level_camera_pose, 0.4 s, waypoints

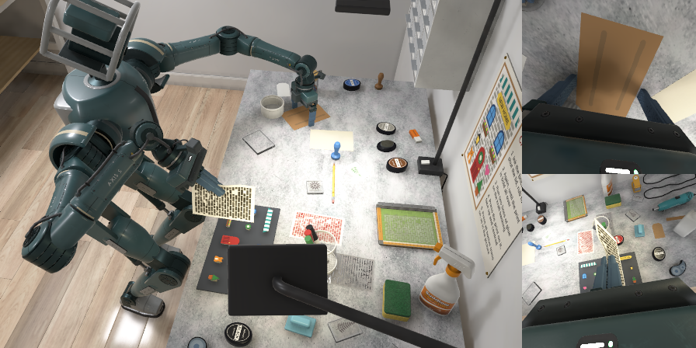R -110 782 679, 69 71 -13, -18 0 -98, 0. L 138 1074 1301, 0 100 0, 46 0 -89, 110. Base. Camera 1086, -1 73 68, 100 2 0
R472696420569571487482500402000 L535769575500600500546500411110 B500500500

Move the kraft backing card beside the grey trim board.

R473696420569571487482500402000 L535770575500600500546500411104
